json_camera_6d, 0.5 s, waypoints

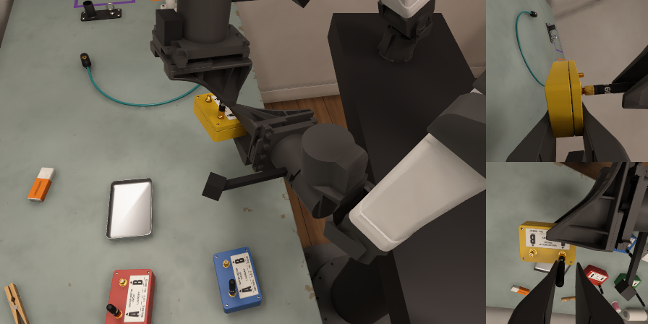R -20 -91 499, -15 72 68, 45 66 -60, 22. L -15 -68 560, -45 -67 60, 14 -71 -69, 27. Camera 559, 1 -56 -83
{"right": {"position": [-0.020, -0.091, 0.499], "rotation": [0.879, -0.223, 0.423, 0.455, 0.661, -0.597], "gripper": 0.022}, "left": {"position": [-0.015, -0.068, 0.560], "rotation": [-0.883, 0.221, -0.413, 0.144, -0.712, -0.688], "gripper": 0.027}}

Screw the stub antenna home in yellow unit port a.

{"right": {"position": [-0.019, -0.093, 0.506], "rotation": [0.006, -0.704, 0.710, 0.989, 0.107, 0.098], "gripper": 0.022}, "left": {"position": [-0.015, -0.068, 0.560], "rotation": [-0.883, 0.221, -0.413, 0.144, -0.712, -0.688], "gripper": 0.017}}
